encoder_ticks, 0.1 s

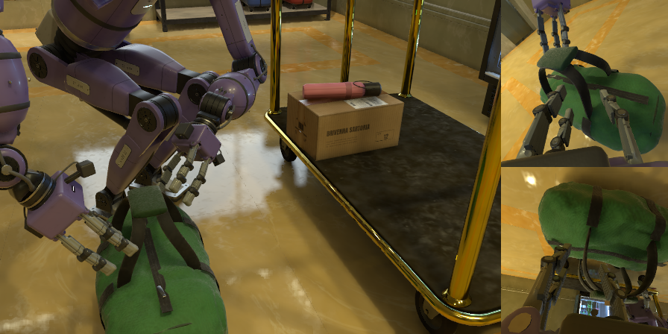R joints 91 111 -125 92 33 41 -156, 424 -521 329, 38 46 -80, -76 65 2, 62. L joints 60 23 -61 105 32 -37 -31, 380 -287 314, 4 -86 -50, -97 8 -22, 62. Torso joints 4. Camera 1001 -1029 878, -43 77 -47, 88 48 -1
3087,3307,627,3094,2427,2511,277,62,2733,2308,1355,3248,2416,1629,1696,62,4

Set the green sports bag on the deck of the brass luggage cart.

3085,3301,626,3087,2423,2520,276,62,2734,2306,1355,3245,2416,1630,1696,62,4
